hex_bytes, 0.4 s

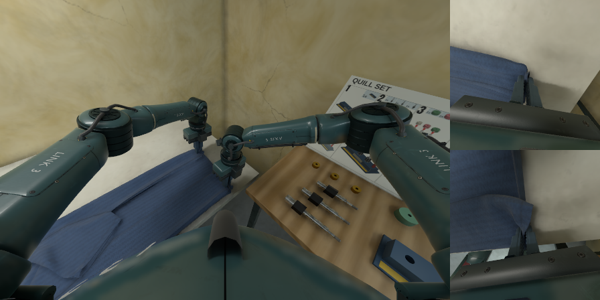R 6 491 307, -10 99 -8, 76 13 64, 7. L -122 492 481, -9 99 -8, 76 12 64, 7. Base. Head 0 46. Camera 1307, 0 72 70, 100 0 0

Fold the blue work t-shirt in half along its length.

7FF7F07C6800800800EE97FF7EE7CC800800800EDA800800800800800
